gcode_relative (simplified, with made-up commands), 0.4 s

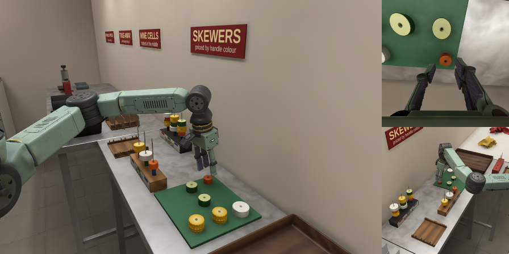R 803 18 71, 17 1 -98, -3 100 1, 44. Camera 359 -573 489, 50 79 -35, 84 -54 0

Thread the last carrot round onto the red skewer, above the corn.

G91 G1 X0.1 Y0.0 Z-5.9
